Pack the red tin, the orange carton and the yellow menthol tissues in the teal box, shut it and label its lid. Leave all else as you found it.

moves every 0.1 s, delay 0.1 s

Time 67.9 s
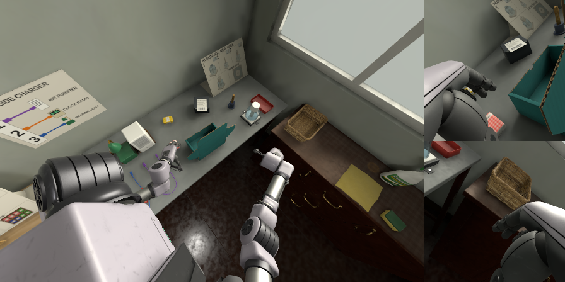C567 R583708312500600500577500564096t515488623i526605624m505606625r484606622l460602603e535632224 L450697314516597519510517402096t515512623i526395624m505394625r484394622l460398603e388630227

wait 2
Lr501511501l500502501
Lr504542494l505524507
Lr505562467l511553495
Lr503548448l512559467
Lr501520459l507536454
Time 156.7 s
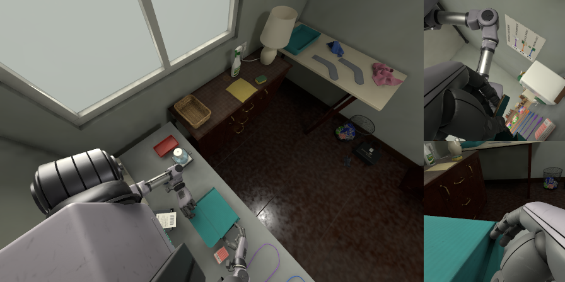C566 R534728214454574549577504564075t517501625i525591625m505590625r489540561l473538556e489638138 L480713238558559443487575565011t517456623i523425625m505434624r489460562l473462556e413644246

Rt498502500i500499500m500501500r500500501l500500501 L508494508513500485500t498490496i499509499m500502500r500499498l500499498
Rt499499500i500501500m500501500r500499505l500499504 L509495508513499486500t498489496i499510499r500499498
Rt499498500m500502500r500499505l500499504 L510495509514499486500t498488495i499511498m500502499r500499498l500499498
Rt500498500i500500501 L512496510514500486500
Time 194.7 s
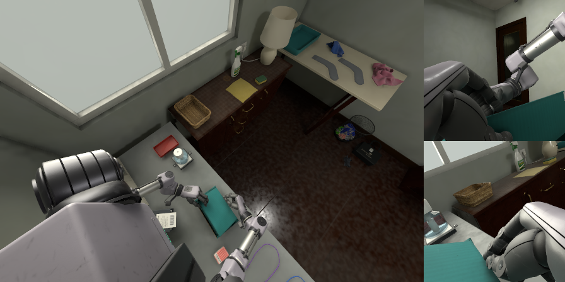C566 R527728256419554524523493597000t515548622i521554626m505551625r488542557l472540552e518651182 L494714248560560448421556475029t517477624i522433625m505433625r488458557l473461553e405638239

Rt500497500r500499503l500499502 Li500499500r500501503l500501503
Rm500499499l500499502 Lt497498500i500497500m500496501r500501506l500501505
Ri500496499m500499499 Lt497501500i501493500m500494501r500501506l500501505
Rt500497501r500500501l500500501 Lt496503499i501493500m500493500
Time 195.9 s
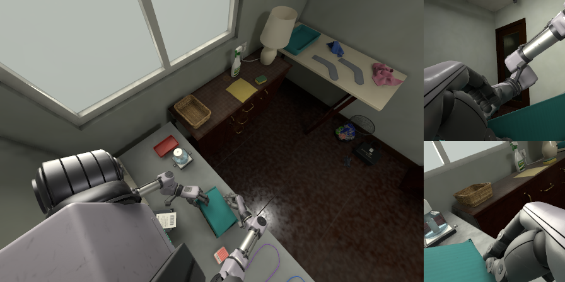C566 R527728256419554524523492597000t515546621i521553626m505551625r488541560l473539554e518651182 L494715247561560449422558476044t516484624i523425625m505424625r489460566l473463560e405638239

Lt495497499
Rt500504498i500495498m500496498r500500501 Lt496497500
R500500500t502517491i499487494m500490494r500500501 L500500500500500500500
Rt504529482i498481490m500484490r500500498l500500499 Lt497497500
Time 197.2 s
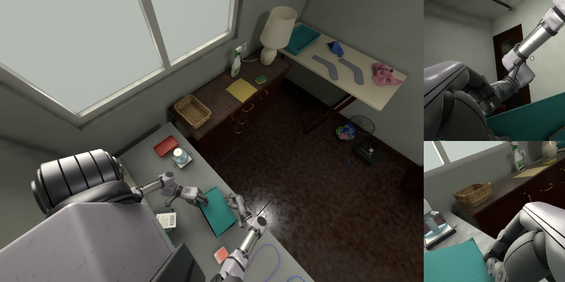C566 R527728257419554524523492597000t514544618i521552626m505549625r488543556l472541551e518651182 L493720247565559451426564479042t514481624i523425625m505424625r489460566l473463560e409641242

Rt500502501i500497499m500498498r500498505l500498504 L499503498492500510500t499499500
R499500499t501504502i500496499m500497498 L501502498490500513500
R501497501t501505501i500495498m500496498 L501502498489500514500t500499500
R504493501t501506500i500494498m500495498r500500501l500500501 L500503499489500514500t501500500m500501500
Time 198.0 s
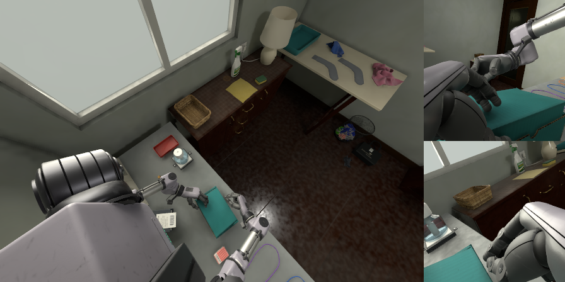C566 R530724256419554524523492597000t514547621i521553626m505551626r489541561l473539555e516652180 L491723245546561436411531467043t514481624i523425625m505422626r489460566l473463560e408640238

R512476492r500500499l500500499 L500512499491500513500m500504500
R509482493i500497499 L500511500493500510500m500504499
Rl500499501 Lm500504499
Ri500499500r500500501
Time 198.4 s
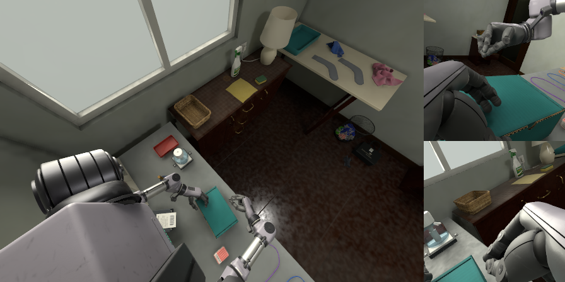C566 R534715254420555524523492597000t514544622i521552626m505551626r488541559l473539554e514652175 L491726245536559428408512464042t515482624i523425625m505424626r489460566l473463560e412641237

R499500500
Ri500499500
Rt500499500i500499500
R508493496500502496500t500492502i500505501m500505501r500500501l500500501 L498489503
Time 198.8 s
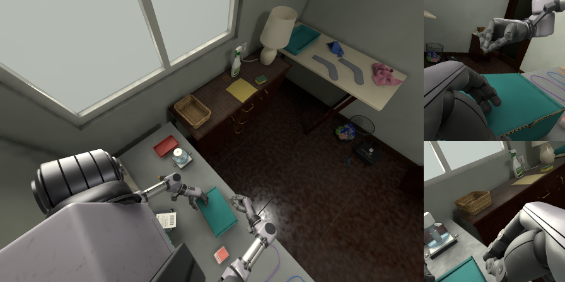C566 R534714253419554524523492597000t514544622i521553626m505551626r488541560l473538555e514652175 L491727245535559428407511464042t515482624i523425625m505425625r489460566l473463560e412642237

R520481489499506490500t499471504i502522503m500527504r500499503l500500503 L495471508
R528473484498509486500t497449502i504544500m500545503r500499505l500499504 L494464514501498502500t500499500i500501500m500500501
R531471482498510484500t501454498i504545496m500542499r500499505l500499504 L494470518502494506500
R532471484498510484500t502470495i503530494m500526496 L495481521503491508500m500499500
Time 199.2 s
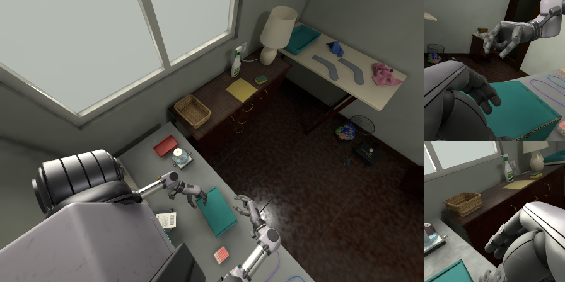C566 R542708250428564528529491595047t513516627i523577629m505578630r489540563l473538557e511651168 L489718248535561429408510463041t515481624i523425625m505427625r489460566l473463560e405638236

R532470483498510484500t502488497i501512496m500514496 L495488524504488510500
R531470484499510484500 L494490527506486510500
R531471483499510484500m500503499 L495488529506485510500
R531472483498510484500t500501500 L495485531507485509500
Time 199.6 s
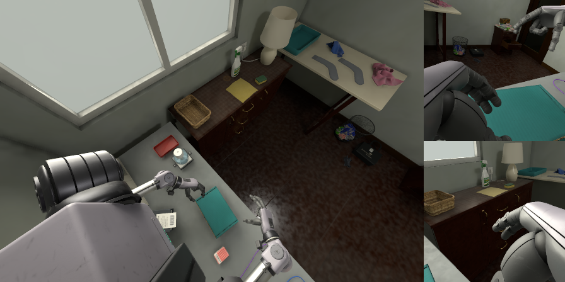C566 R556696244449579536540484591096t514486622i526606624m505606626r489540566l473537560e508650157 L487712258537569438414500449040t515481624i523425625m505426625r489460566l473463560e399632233

R531472484498510484500 L495482533507485508500
R531472484498510484500t501501501i500499501 L494480534507484508500
R531472484498510484500 L492478535507484508500
R531472484498510484500 L491479535508484508500
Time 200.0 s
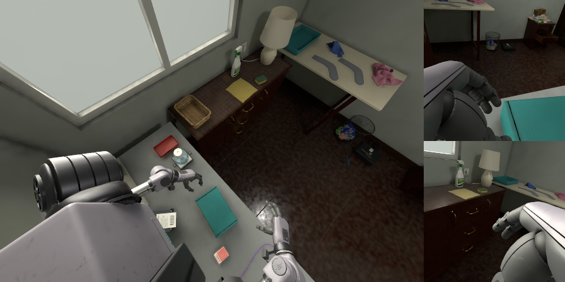C566 R570685237474588539548476585096t515487622i526607624m505607626r489540566l473537560e507647148 L484705272539578452427495432040t515481624i523425625m505426625r489460566l473463560e395628230

R531472484498511483500 L489481536508484509500
R531474484498510484500 L489486533507485509500
R531474485498510484500 L487490532507486510500
R532473484498510483500 L486493531507486511500
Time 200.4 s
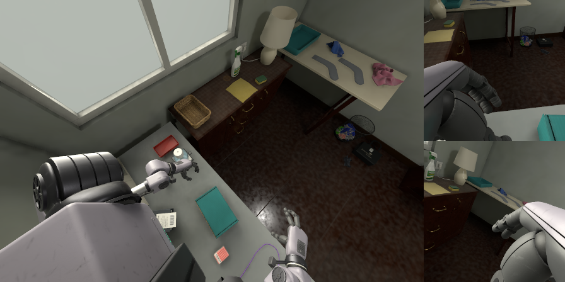C566 R584673231500592539553467578096t515488623i526605624m505607626r489540566l473537560e509646143 L479697287538587468444494417040t515481624i523425625m505426625r489460566l473463560e393626228

R531473485498511483500 L484496530508485511500
R523481488498508488500 L484499529508485510500
R512491495499504494500 L484500529508485510500
R503499499 L485501528508486510500
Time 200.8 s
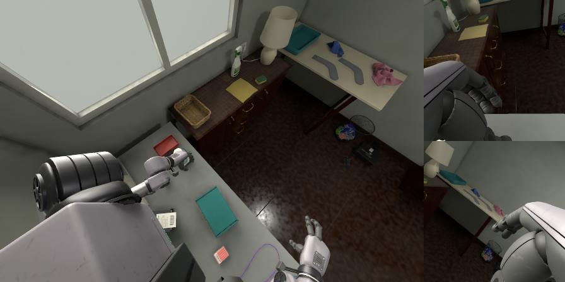C566 R597662225525590536555457572096t515488623i526605624m505607626r489540566l473537560e511645139 L472695300530594484463496407040t515481624i523425625m505426625r489460566l473463560e394627229

L484502527508486510500
L483503526508485510500
L483504527508485509500
R500500500 L484505526509485508500
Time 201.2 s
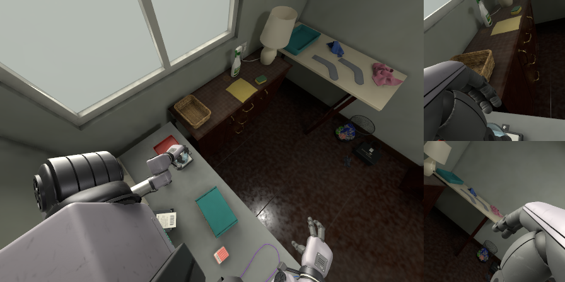C566 R597662225526590535555456571096t515488623i526605624m505607626r489540566l473537560e511645139 L465695312519598499483502402040t515481624i523425625m505426625r489460566l473463560e395629232

L483505526509485508500
L484505524509485508500
L483505525510485507500
L483505523510485507500
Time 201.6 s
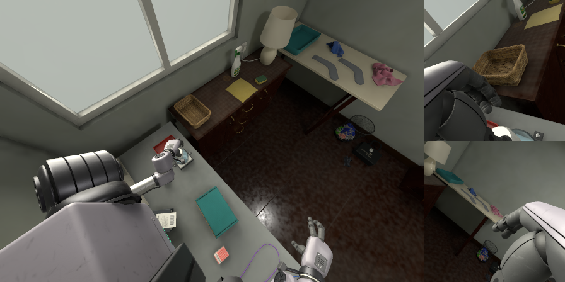C566 R597662225526590535555456571096t515488623i526605624m505607626r489540566l473537560e511645139 L458697323507599513503513401040t515481624i523425625m505426625r489460566l473463560e398633237

L482505523510484507500
L483505521509485506500
L483505520509485506500
L482504519510485506500
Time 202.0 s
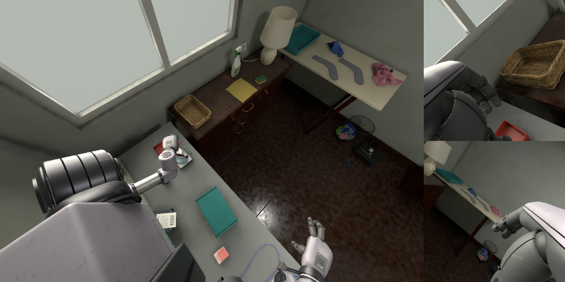C566 R597662225526590535555456571096t515488623i526605624m505607626r489540566l473537560e511645139 L450699333494596527522527406040t515481624i523425625m505426625r489460566l473463560e401637242

L482503519510485505500
L481503518510485505500
L481503516509485506500
L482502514509485506500
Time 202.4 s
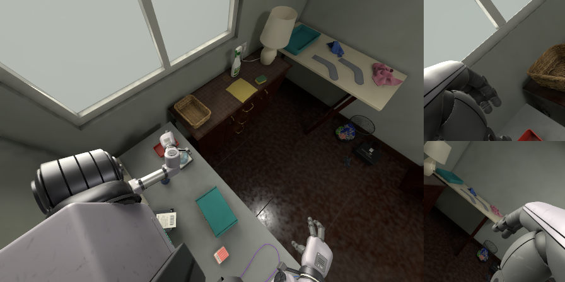C566 R597662225526590535555456571096t515488623i526605624m505607626r489540566l473537560e511645139 L442700341480591537539542418040t515481624i523425625m505426625r489460566l473463560e406640248

L481501513509485506500
L481500512509485506500
L481500510509485506500
L481500509509484506500
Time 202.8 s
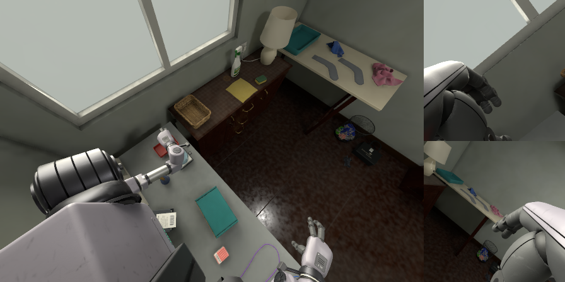C566 R597662225526590535555456571096t515488623i526605624m505607626r489540566l473537560e511645139 L433700346464584542551555434040t515481624i523425625m505426625r489460566l473463560e411644254

L482500508509485506500
L486499506507488505500
hold
hold
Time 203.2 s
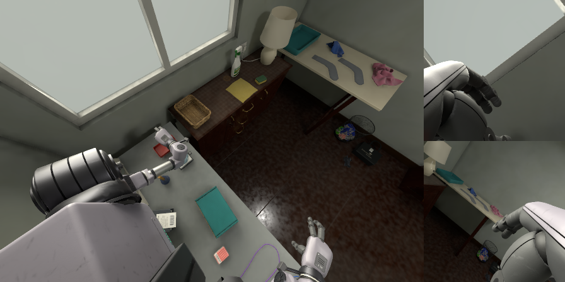C566 R597662225526590535555456571096t515488623i526605624m505607626r489540566l473537560e511645139 L425699349449575543558566452040t515481624i523425625m505426625r489460566l473463560e417646260

L500500500
hold
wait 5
B501496504
B502488510
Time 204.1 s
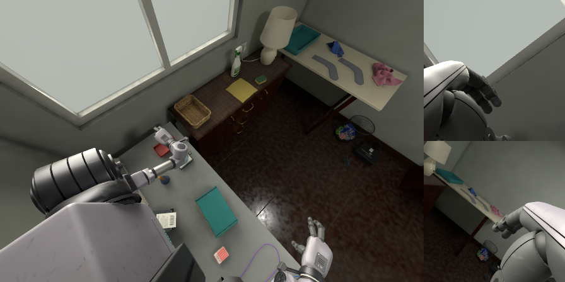C566 R597662225526590535555456571096t515488623i526605624m505607626r489540566l473537560e511645139 L425699349448574542558567453040t515481624i523425625m505426625r489460566l473463560e417646261

B503479517
L502501498 B504471523
B506464530
B507458536
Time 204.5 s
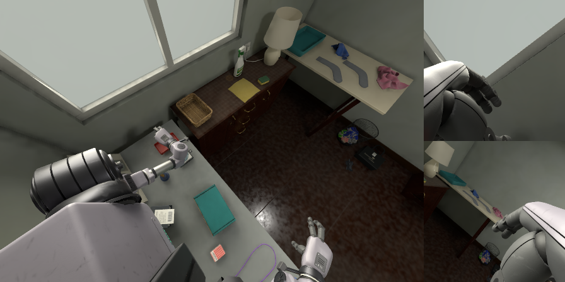C566 R591663221527590535556456570096t515488623i526605624m505607626r489540566l473537560e503645138 L420700349449574543557567452040t515481624i523425625m505426625r489460566l473463560e411647260

B508451541
B510445546
B511440551
B512436554
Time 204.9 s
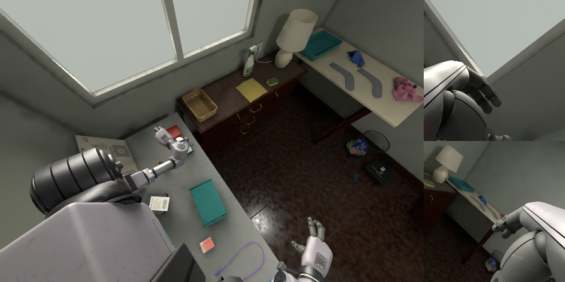C566 R592664224526590535554456572096t515488623i526605624m505607626r489540566l473537560e506646138 L419701348448575542558567453040t515481624i523425625m505426625r489460566l473463560e412648259

B513433556
B513430559
B514428561
B514426563
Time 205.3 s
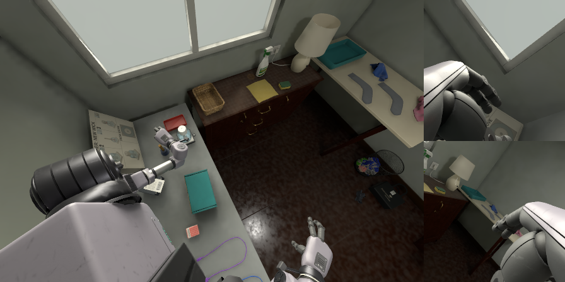C566 R592663223526590535555456571096t515488623i526605624m505607626r489540566l473537560e505645138 L419700348449575542558567453040t515481624i523425625m505426625r489460566l473463560e411647259

B515426563
B514428560
B514430559
B513432558
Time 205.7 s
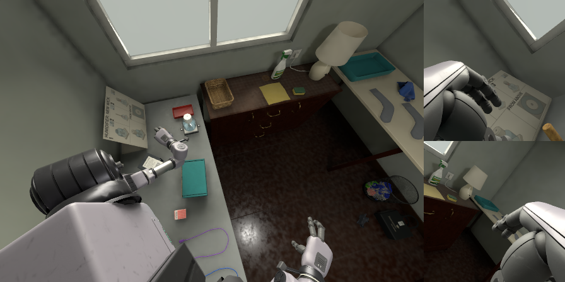C566 R595664226527590535555456571096t515488623i526605624m505607626r489540566l473537560e508647141 L423702352449575543558567453040t515481624i523425625m505426625r489460566l473463560e414649263

B512436554
B511440550
B510445547
B509451542
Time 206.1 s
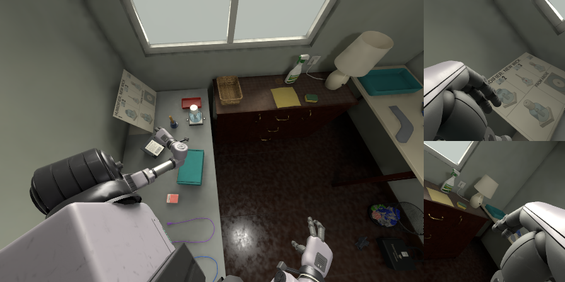C566 R591665226527590535555456571096t515488623i526605624m505607626r489540566l473537560e504648142 L419702352449575543558567453040t515481624i523425625m505426625r489460566l473463560e411649263

B507458535
B505465529
B504473523
B503480517
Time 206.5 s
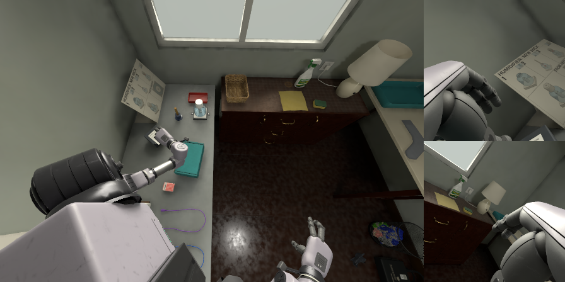C566 R590663222527590535556456571096t515488623i526605624m505607626r489540566l473537560e502646139 L419700350449575543557567452040t515481624i523425625m505426625r489460566l473463560e410647261

B502489509
hold
hold
hold
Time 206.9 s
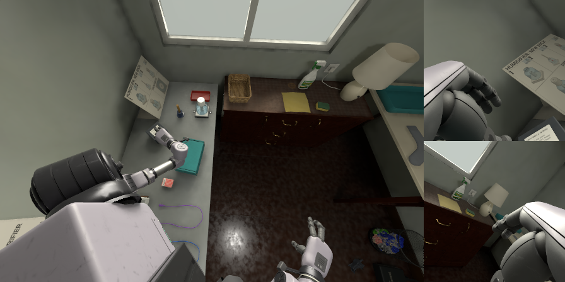C566 R590664223527590535556456570096t515488623i526605624m505607626r489540566l473537560e502647139 L420701350449574543557567452040t515481624i523425625m505426625r489460566l473463560e411648262

hold
hold
R500504500e500504500 L500504500e500504500
R500511500e500511500 L500511500e500511500
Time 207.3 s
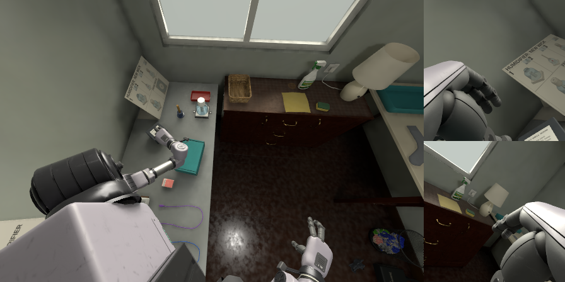C566 R590664223527590535556456570096t515488623i526605624m505607626r489540566l473537560e503647139 L420701350449574543557567452040t515481624i523425625m505426625r489460566l473463560e411648262

R500520500e500518500 L500520500e501519500
R500525500e499521501 L500525500e502522500
R500526500e499522501 L500526500e502523500
R500524500e499522500 L500524500e501522500
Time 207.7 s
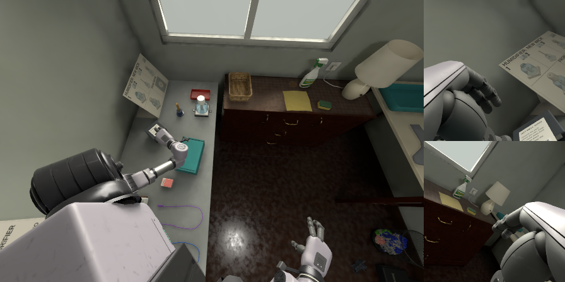C566 R588665222527590535556456570096t515488623i526605624m505607626r489540566l473537560e500647139 L419702351449574544557567452040t515481624i523425625m505426625r489460566l473463560e410648262

R500519500e501521500 L500519500e499521500
R500512500e502519499 L500512500e496517499
hold
hold
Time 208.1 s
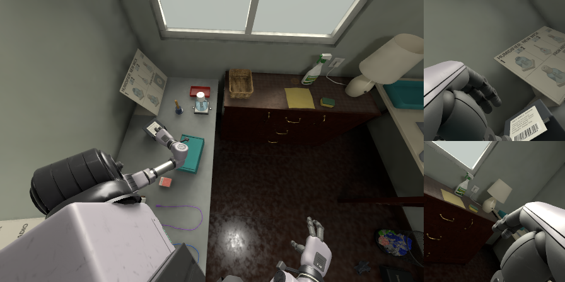C566 R587664219527590535556456570096t515488623i526605624m505607626r489540566l473537560e499646136 L417701348449574543557567452040t515481624i523425625m505426625r489460566l473463560e408648259

hold
hold
hold
R500487500 L501512500
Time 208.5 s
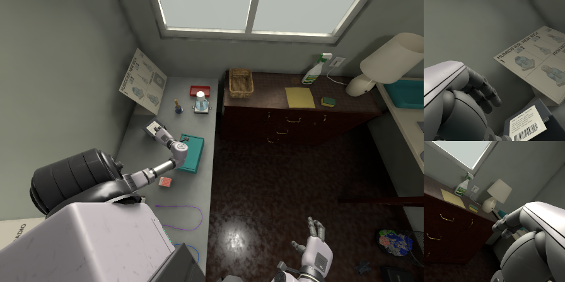C566 R591665222527590535555456571096t515488623i526605624m505607626r489540566l473537560e504647137 L420702348449574543557567452040t515481624i523425625m505426625r489460566l473463560e412649260

R501474501 L501523501
R502467501 L502530501500501500500
R502471501 L502527502
R500481500 L500517501
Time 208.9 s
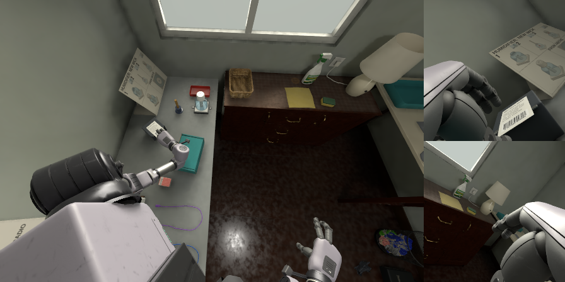C566 R592655222527590535555456571096t515488623i526605624m505607626r489540566l473537560e507647137 L421711349449574543557567452040t515481624i523425625m505426625r489460566l473463560e416650261

L500506500
hold
L500500500
L499501502
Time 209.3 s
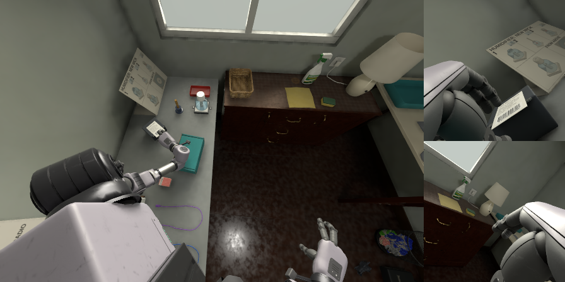C566 R592651222527590535555456571096t515488623i526605624m505607626r489540566l473537560e510647136 L421714349449574543557567452040t515481624i523425625m505426625r489460566l473463560e419651262

L492507508
L483513514
L480511516
L483506513
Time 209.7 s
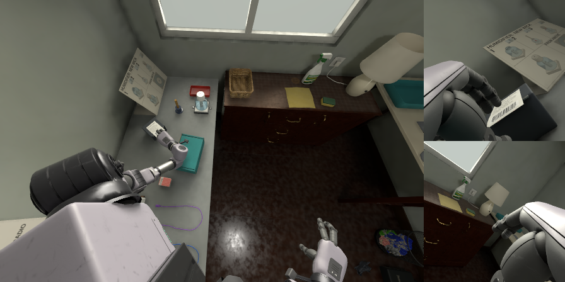C566 R592651222527590535555456571096t515488623i526605624m505607626r489540566l473537560e510647136 L416717353449574544557567452040t515481624i523425625m505426625r489460566l473463560e419651265

L486503512
L487502512
L491501508
hold
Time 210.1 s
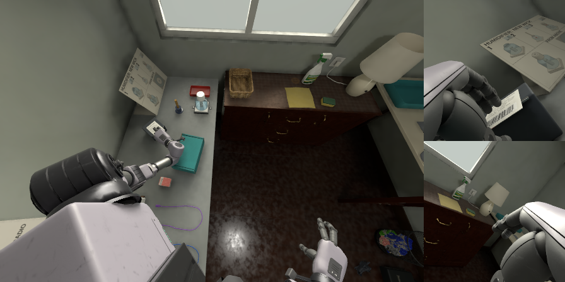C566 R592651222527590535555456571096t515488623i526605624m505607626r489540566l473537560e510647136 L410719358449574544557567452040t515481624i523425625m505426625r489460566l473463560e418650269

hold
Lt500498500i500502500m500501500
Lt500495500i500505500m500505500
Lt500495500
Lt500495500i500505500m500505500
